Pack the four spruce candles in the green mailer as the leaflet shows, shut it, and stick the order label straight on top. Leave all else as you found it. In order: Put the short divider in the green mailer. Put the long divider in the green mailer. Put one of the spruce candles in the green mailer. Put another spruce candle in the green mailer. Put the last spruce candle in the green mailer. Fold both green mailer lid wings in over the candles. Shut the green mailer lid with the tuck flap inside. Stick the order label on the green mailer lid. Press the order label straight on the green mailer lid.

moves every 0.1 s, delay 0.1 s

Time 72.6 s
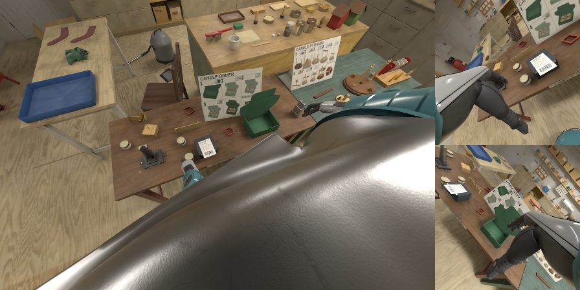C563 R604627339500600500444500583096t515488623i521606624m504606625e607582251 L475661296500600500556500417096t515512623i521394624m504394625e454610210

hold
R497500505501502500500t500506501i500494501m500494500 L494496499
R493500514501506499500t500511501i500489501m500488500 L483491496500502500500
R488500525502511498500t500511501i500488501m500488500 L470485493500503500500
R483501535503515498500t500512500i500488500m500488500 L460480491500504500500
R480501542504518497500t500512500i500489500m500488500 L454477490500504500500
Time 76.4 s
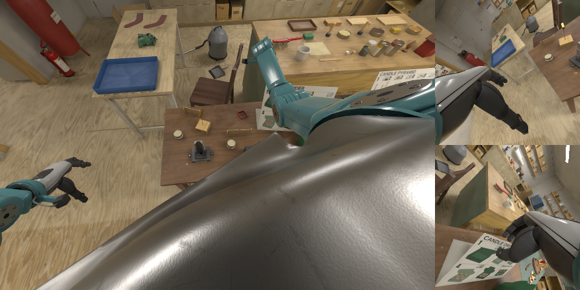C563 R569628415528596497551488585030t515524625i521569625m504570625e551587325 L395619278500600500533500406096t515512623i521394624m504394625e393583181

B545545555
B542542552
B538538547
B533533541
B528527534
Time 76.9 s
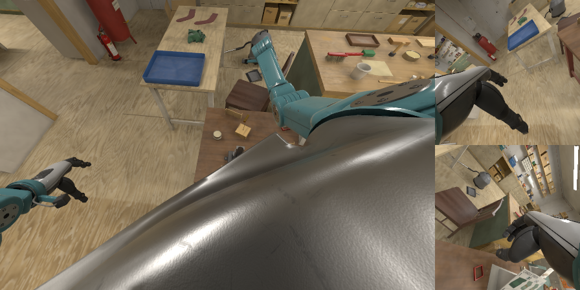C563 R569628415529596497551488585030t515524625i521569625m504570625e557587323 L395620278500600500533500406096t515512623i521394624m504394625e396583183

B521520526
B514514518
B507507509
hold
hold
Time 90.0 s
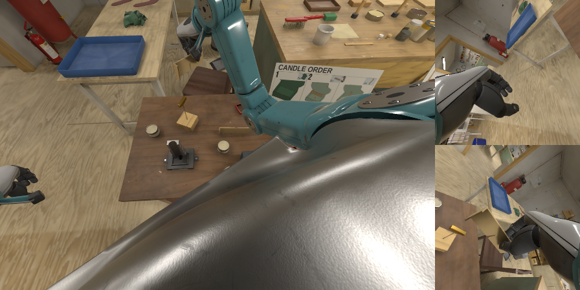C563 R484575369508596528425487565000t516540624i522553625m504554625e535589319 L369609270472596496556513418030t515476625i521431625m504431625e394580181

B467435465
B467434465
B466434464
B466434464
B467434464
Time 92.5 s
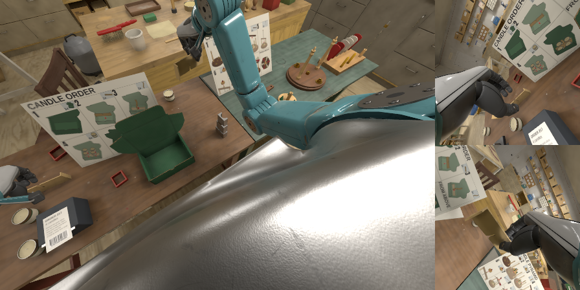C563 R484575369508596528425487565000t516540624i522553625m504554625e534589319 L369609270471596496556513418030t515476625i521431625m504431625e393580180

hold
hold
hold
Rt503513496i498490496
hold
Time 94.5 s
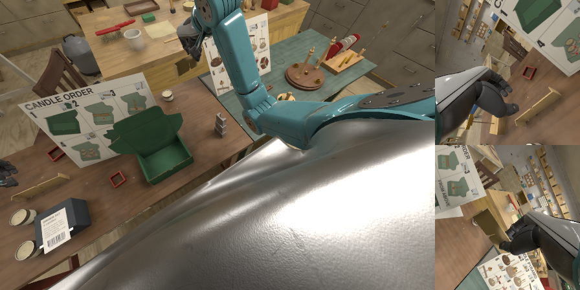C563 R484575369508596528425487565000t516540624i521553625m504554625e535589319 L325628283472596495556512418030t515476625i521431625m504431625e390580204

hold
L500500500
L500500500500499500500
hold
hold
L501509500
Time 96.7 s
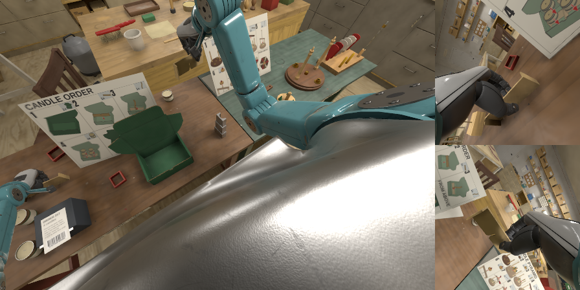C563 R484575369508596528425487565000t516540624i521553625m504554625e535589319 L325654283472596495557513419022t515471625i521434625m504434625e396585214

Lt500495500i500505500m500505500
Lt500495500i500505500m500505500
Lt500495500i500505500m500505500
Lt500495500i500505500m500505500
Lt500495500i500505500m500505500
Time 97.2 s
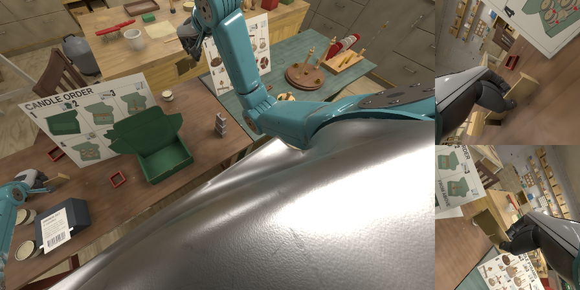C563 R484575369508596528425487565000t516540624i521553625m504554625e535589319 L325654283472596495557513419007t515464625i521442626m504442626e396585214

Lt500495500i500505500m500505500
Lt500494500i500506500m500505500
Lt500499500i500506500m500501500
L500500500t500494498i500502499m500502499
Lt501489495i499504497m500504497
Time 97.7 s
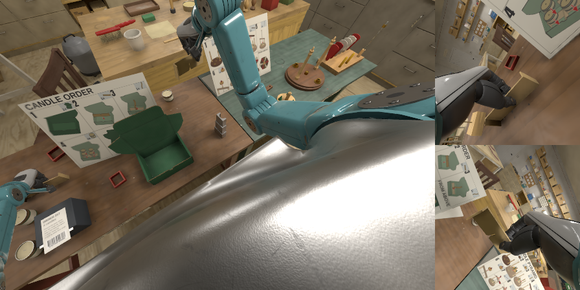C563 R484575369508596528425487565000t516540624i521553625m504554625e535589319 L325654283472596495557513419000t515461625i521447626m504445626e396585214

Lt502484494i499506496m500505497
Lt501486495
L500494500i500509497
L501483500
L506472499
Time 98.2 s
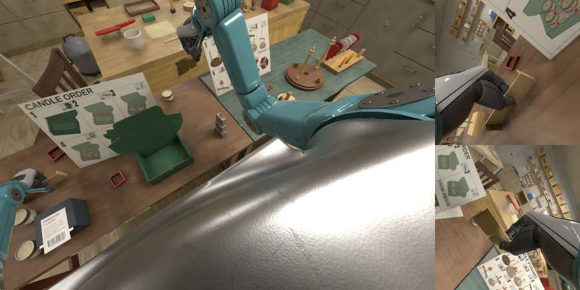C563 R484575369508596528425487565000t516540624i521553625m504554625e535589319 L326651283472596495557513419000t515459624i521446625m504446625e396585212

L514465497500499501500
L525463495
L534464496500499500500
Rt500513495 L542469497e502501474
L547475499500499499500e504503480
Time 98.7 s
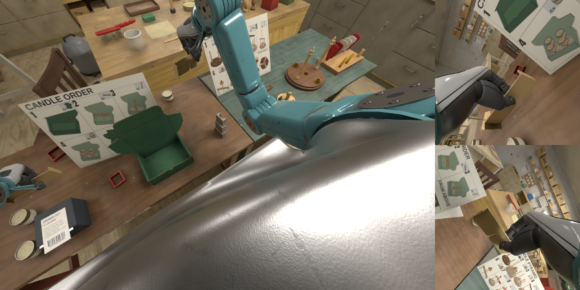C563 R484575369508596528425487565000t516540624i521553625m504554625e535589319 L340633281471596495558514419000t515459624i522446625m504446625e396587197

L549481500e507506486
L551485502e509509492
L552488503499499500500
L553491504
L554494505500499499500
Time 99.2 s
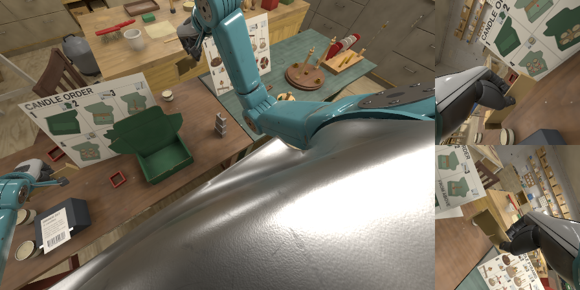C563 R484575369508596528425487565000t515540624i521553625m504554625e535589319 L369624282471596495559514420000t515459624i522446625m504446625e401591192

L554496506500499499500
L553498507
L552499508500499500500
L553500509
L553501509499499500500e523514520
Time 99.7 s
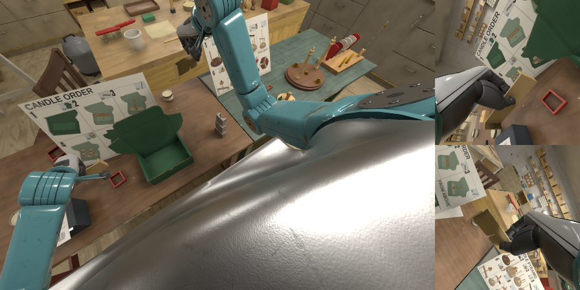C563 R484575369508596528425487565000t515540624i521553625m504554625e535588319 L394623285471596495560514421000t515459624i522446625m504446625e412600199

L553502510e524512522
L552503512500499500500e527512523
L551504514500499499500e529511523
L551505515e531509524
L550506517e532507525
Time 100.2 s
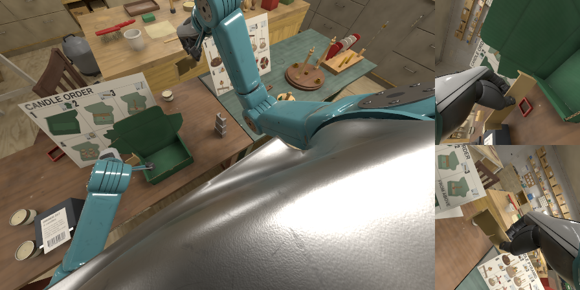C563 R484575369508596528425487565000t515540624i521553625m504554625e535589319 L422625292472596494562513422000t515459624i522446625m504446625e426606211

L550507519500499500500e532505526
L548507522
L545507527
L537507533e523492535
L525506540500499500500e506484543
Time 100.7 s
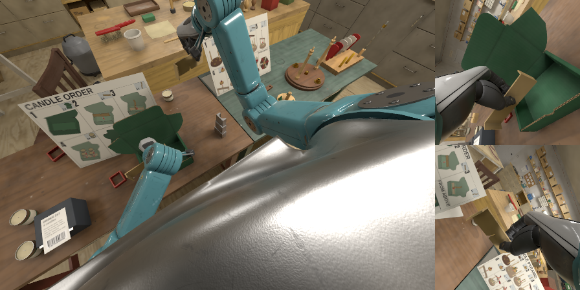C563 R484575369508596528425487565000t515540624i521553625m504554625e535588319 L446628305472596493562513423000t515459624i522446625m504446625e442606226

L511504539e494480541
L499502531e489482531
L494500519e490488517
Le494495507
hold
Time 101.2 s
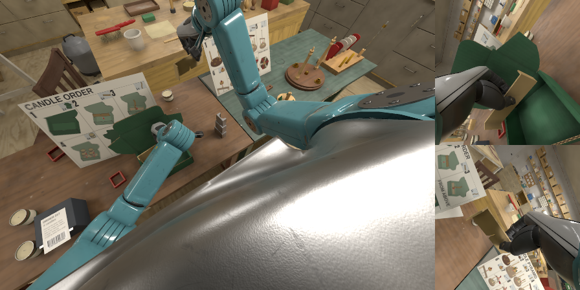C563 R484575369508596528425487565000t515540624i521553625m504554625e535589319 L447629318471596493563513424000t515459624i522446625m504446625e440598241

L500500500
hold
L500504499500502499500
L500510496499505499500e488499496
L501517493498508499500e484499494
L500521493497508499500e487502491
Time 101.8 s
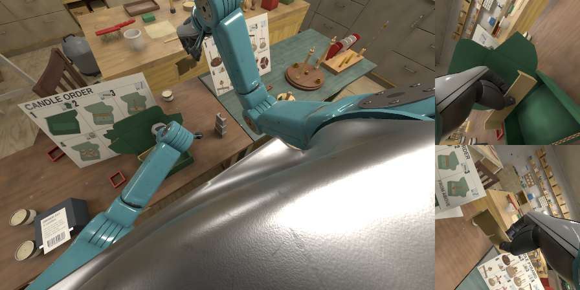C563 R484575369508596528425487565000t515540624i521553625m504554625e535589319 L448633317472596493558511419000t515459624i522446625m504446625e435598239

L501525495498506499500e495505491
L500526498
Rt501513495 L500525499500501500500
Rm500496498 L500524500
L501521500
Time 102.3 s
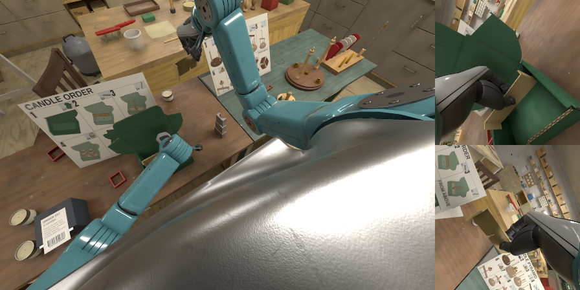C563 R484575369508596528425487565000t515540624i521553625m504554625e535589319 L448645315472596493554509416000t515459624i522446625m504446625e435600236

L501515500
L500511500
L499511500
L500509500
hold
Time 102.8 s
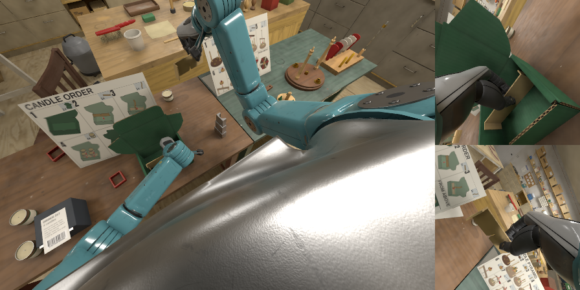C563 R484575369508596528425487565000t515540624i521553625m504554625e535589319 L448653316472596493554509416000t515459624i522446625m504446625e437601235

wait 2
Lt500494498i499505498m500502499
Lt499500500i500501500m500501500
Lt500501500i500499500m500499500
Lt500501500i500498500m500498500
Lt500502500i500497500m500497500
Lt500503500i500497500m500497500
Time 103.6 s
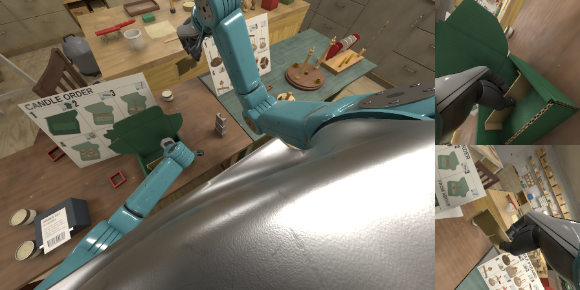C563 R484575369508596528425487565000t515540624i521553625m504554625e535589319 L448653316472596493554509416003t515461625i521444626m504443625e437601235

Lt500508500i500493500m500493500
hold
Lt500506500
hold
hold
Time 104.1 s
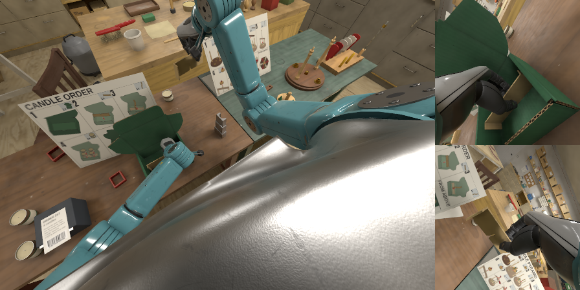C563 R484575369508596528425487565000t515540624i521553625m504554625e535589319 L448653315472596493554509416018t515469625i521437626m504437625e437601235

hold
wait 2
R501502492500496500500 L500489500
R503505483500491500500 L500478500
R503510474500486500500 L499470498e491496502
R501514466500481500500 L498467494500501500500e488496501
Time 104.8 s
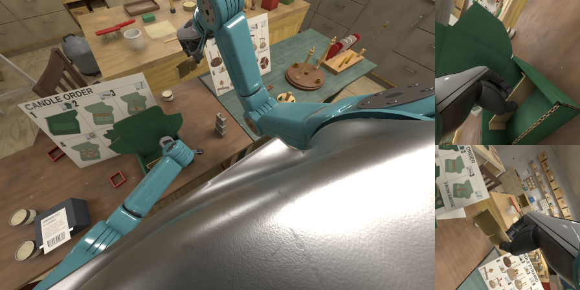C563 R484577363505595529418487556000t515540624i521553625m504554625e538592316 L448646315473596493554509416018t515470625i521437626m504436625e435600235

R495519460499477500500 L493464486500502500500
R491523456499474500500 L486464476499503500500
R486526455499472500500 L478465470499504500500
R482528457500471500500 L472468469499504500500
R478530461499472500500 L468471470500504500500
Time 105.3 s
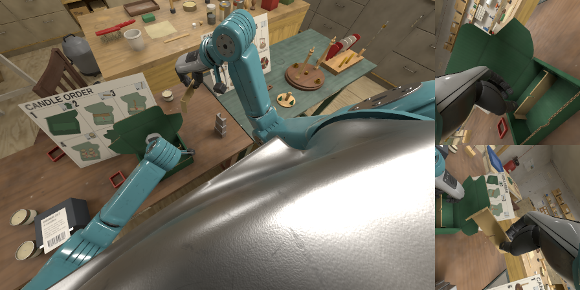C563 R480588343493595529402487517000t515540624i521553625m504554625e545601305 L441629305473596495549509413018t515470625i521437626m504436625e422600227

R476531464499472500500e505510483 L465472472500504501500e464491475
R474532466499472500500e501507486 L463474473499504501500e463487475
R472533469500472500500e498505490 L461474475499504500500
R470533473500474500500e499500500 L459475477499504500500
R469533477499479500500e498497506 L458476480500504500500
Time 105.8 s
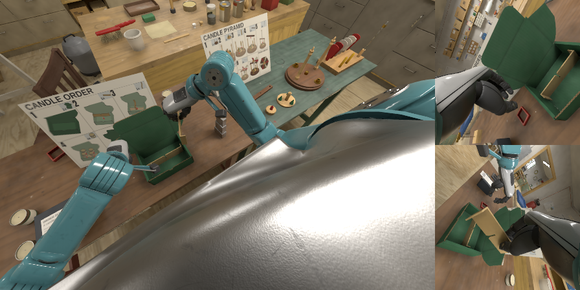C563 R466605324480596521406488467000t515540624i521553625m504554625e546604299 L422614291472596497542509410018t515470625i521437626m504436625e404593212

R468535482499487500500e493498502 L456477484500504500500
R466537486e491499501 L454479489500504500500
R464537493e490496506 L454481496500504500500
R466536501e488494510 L456483502500503500500
R473529506e488493511 L465487507500503500500
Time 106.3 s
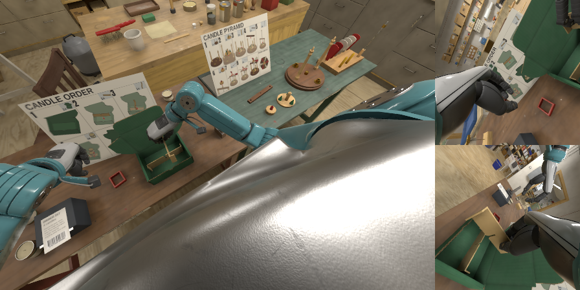C563 R448624317478596517413488452000t515540624i521553625m504554625e541602303 L399603285472596499535509407018t515470625i521437626m504436625e390580199

R482520508e492493511 L476492508
R491509506e496495507 L488496505
R497503503 L496499502
hold
L500500500
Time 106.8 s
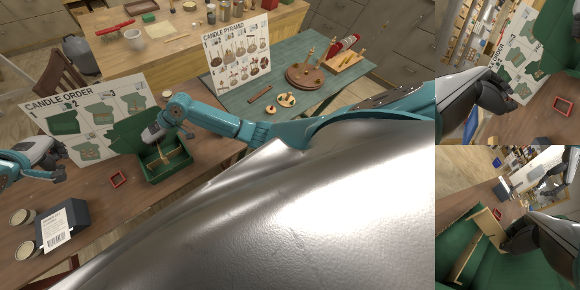C563 R441631319477596517413488453000t515540624i521553625m504554625e539600305 L390600287472596500533509406018t515470625i521437626m504436625e388577199

hold
Rm500497499
R500502500501499500500
R500506500502497500500
R499511501503495500500
R498514501504493499500
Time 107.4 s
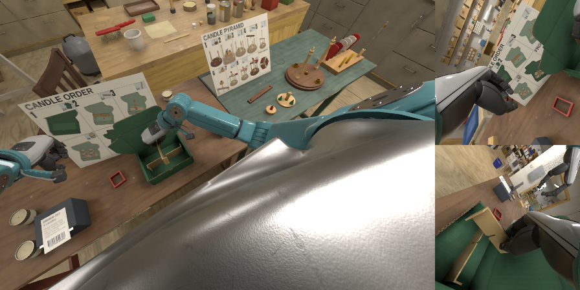C563 R441633319476595518414488450000t515540624i521553625m504554625e539600305 L390600287472596500533509406018t515470625i521437626m504436625e388577199

R497513500504493499500
R498511500503495500500
R499508500502497500500
hold
hold
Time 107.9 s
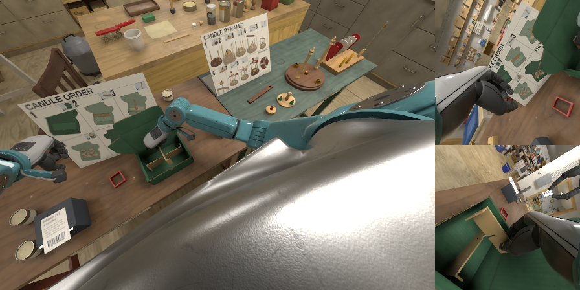C563 R440638319475595521419492442000t515540624i521553625m504554625e537599306 L390600287472596500533509406018t515470625i521437626m504436625e388577199

hold
R501503499501500500500
R501506499501501501500
R501508499
R500509500
R499510500
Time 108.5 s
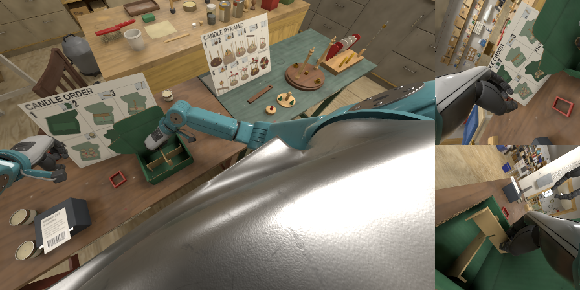C563 R440641319475594522418492443000t515540624i521553625m504554625e538600305 L390600287472596500533509406018t515470625i521437626m504436625e388577199

R500510500
R500511500
R500512500
R500513500
R500513500
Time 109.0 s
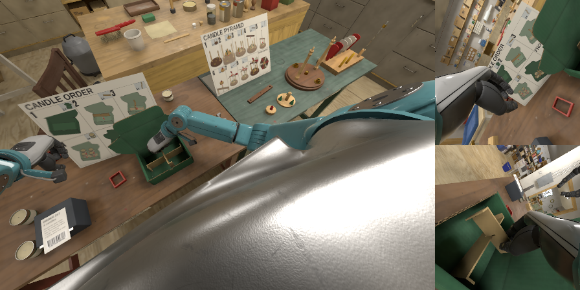C563 R440647319475594522419492443000t515540624i521553625m504554626e538600304 L390600287472596500533509406018t515470625i521437626m504436625e388577199

R500512500
R500510500
R500509500
R500509499
hold
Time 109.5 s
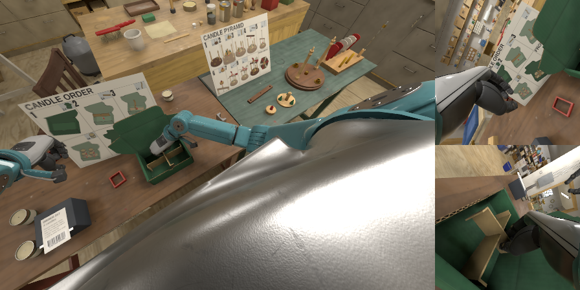C563 R440653319475594522418492443000t515540624i521553625m504554626e537601302 L390600287472596500533509406018t515470625i521437626m504436625e388577199

R500502500
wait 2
Rt501509497i500493498
Rt500503499i500498499m500499499
Rt500499500i500501500m500501500
Rt500499500m500502500
Rt500498500i500502500m500502500
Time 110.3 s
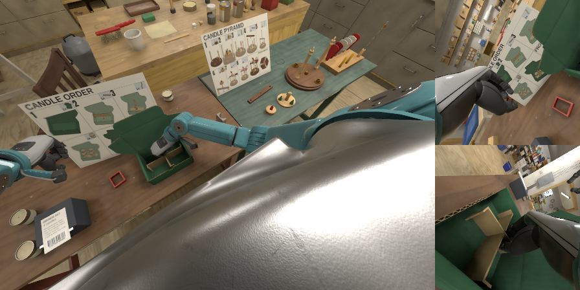C563 R440653319475594522419492443001t515539624i521555626m504555626e537601302 L390600287472596500533509406018t515470625i521437626m504436625e388577199

Rt500498500i500502500m500503500
Rt500494500i500506500m500506500
Rt500493500i500508500m500507500
hold
hold
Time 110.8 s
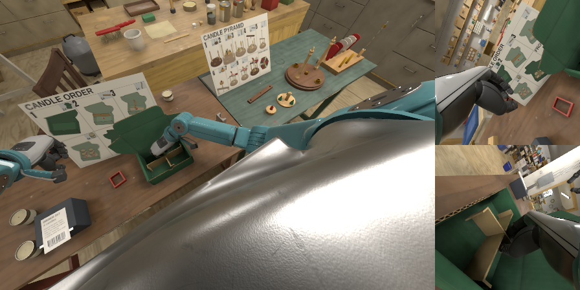C563 R440653319475594522419492443014t515533624i521561626m504562625e537601302 L390600287472596500533509406018t515470625i521437626m504436625e388577199

Ri500501500
hold
Rt500499500
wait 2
R500488500
R500476500500501500500
R500470500500503500500
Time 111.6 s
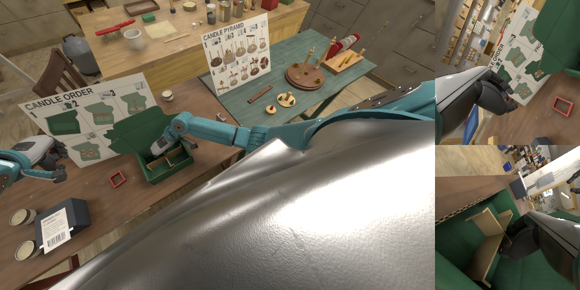C563 R440650319475594522418492443018t515530624i521563626m504564626e538601303 L390600287472596500533509406018t515470625i521437626m504436625e388577199

R500471499499507499500e504497506
R500475497497514499500e504499504
R500480495496520498500e503503496
R500483491495525498500e502504493
R500483488495527499500e502503494
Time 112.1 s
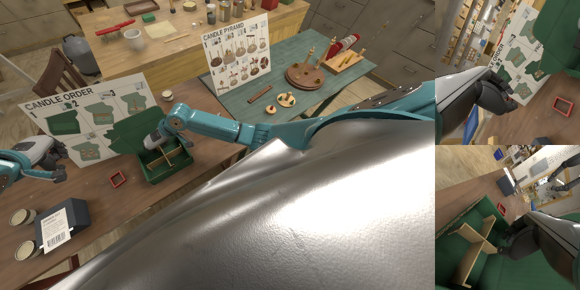C563 R440637317483596524407492464018t515530624i521563626m504564626e540601303 L390600287472596500533509406018t515470625i521437626m504436625e388577199

R501484486495528500500e500504493
R502485484494529500500e496506487
R503487482494530500500e493507483
R503489481494529501500e491507480
R503492481495529502500e490509473
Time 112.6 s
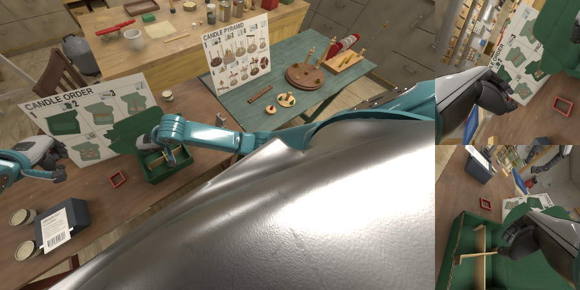C563 R442629309494598520402491516018t515530624i521563626m504564626e537604296 L390600287472596500533509406018t515470625i521437626m504436625e388577199

R503494480495529502500
R503496479495529503500
R504498479496529503500e489504470
R504502480496528503500e490500485
R504506481497527504500e490498496
